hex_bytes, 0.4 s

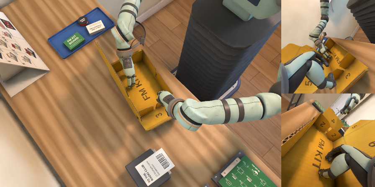R -56 961 476, -3 99 -11, 17 -10 -98, 35, tips 13 16 105, 18 63 105, 3 63 105. L 69 847 315, -14 99 -1, 52 7 -85, 13, tips 13 -20 90, 14 -55 92, 5 -38 56. Base. Camera 979, -1 92 40, 100 1 0

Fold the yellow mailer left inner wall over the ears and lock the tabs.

8008008008008008009148008008008008008008008008008728317909819687F6B6480D7EB8028027E37FB8007FF831800800800
